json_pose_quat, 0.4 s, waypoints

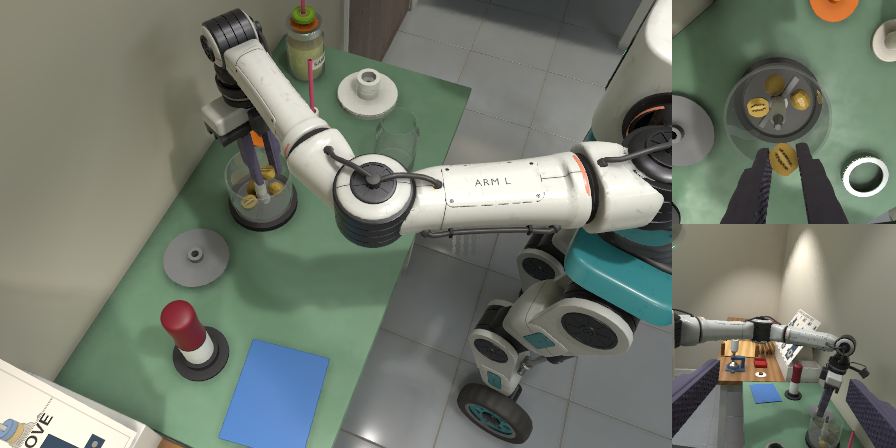R 373 -110 473, 0 99 -13, 100 0 -1, 128. L 545 350 130, -12 3 -99, -26 -97 1, 26. Base. Camera 125 742 897, 30 -42 -86, -82 -58 0
{"right": {"position": [0.373, -0.110, 0.473], "rotation": [0.470, -0.531, -0.529, -0.465], "gripper": 0.128}, "left": {"position": [0.545, 0.350, 0.130], "rotation": [0.006, -0.989, 0.132, 0.061], "gripper": 0.026}, "base": [0.000, 0.000, 0.000]}

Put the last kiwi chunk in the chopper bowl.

{"right": {"position": [0.373, -0.109, 0.473]}, "left": {"position": [0.546, 0.350, 0.079], "rotation": [0.011, -0.990, 0.127, 0.061], "gripper": 0.022}}
